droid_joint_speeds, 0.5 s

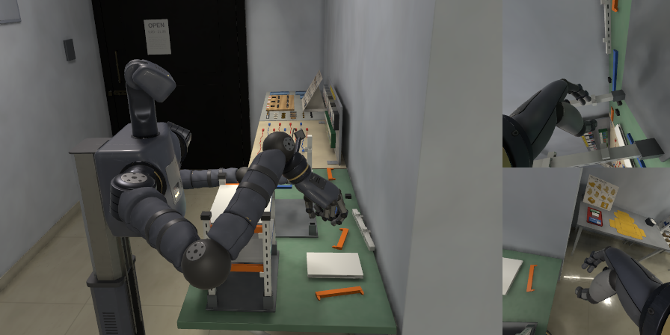R joints 80 52 -52 115 67 -98 77, 532 -210 386, 1 28 -96, 94 -32 -8, 40, tips 15 20 125, 24 74 125, 6 75 125, -10 40 67, -22 39 59. L joints -26 41 19 114 -18 -40 0, 445 579 147, 29 85 -45, -96 23 -18, 39, tips 15 -20 124, 24 -74 126, 6 -74 126, -10 -40 66, -21 -39 59. Torso joints 770. Base. Camera 429 -1212 903, -6 93 -36, 100 5 -4

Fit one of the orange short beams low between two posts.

[0.00, 0.00, 0.00, 0.00, 0.00, 0.00, 0.00, 0.59, 0.000, 0.000, 0.000, 0.000, 0.000, 0.000, 0.000, 0.000, 0.000, 0.000, 0.000, 0.000, 0.000, 0.000, 0.000, 0.10, 0.30, -0.16, -0.12, 0.72, 0.25, 0.14, 0.59, 0.000, 0.000, 0.000, 0.000, 0.000, 0.000, 0.000, 0.000, 0.000, 0.000, 0.000, 0.000, 0.000, 0.000, 0.000, 0.000, 0.000, 0.000, 0.000]
